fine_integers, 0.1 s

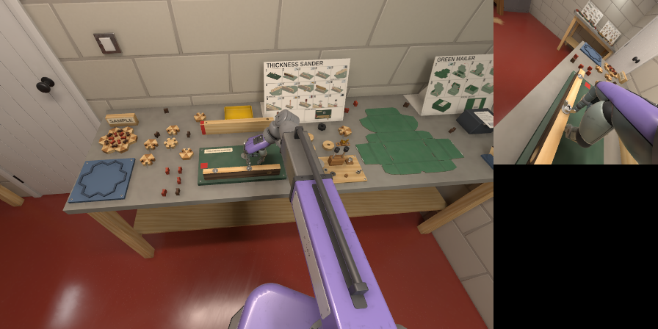R 577 360 91, 0 -1 -100, -36 93 0, 12, tips 15 27 122, 15 71 123, 7 37 86, -9 32 78, -18 32 70. Base. Camera 26 197 829, 57 20 -80, 33 -94 0
57716,35988,9117,5808,-30818,90,1163,1478,2715,12200,1454,7086,12307,666,3669,8636,-867,3165,7823,-1845,3200,7024,0,0,0

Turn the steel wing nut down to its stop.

56810,34365,9108,-1003,-31412,65,992,1479,2665,12185,1467,6773,12291,665,3666,8637,-848,3145,7772,-1820,3207,7052,24,-14,-4
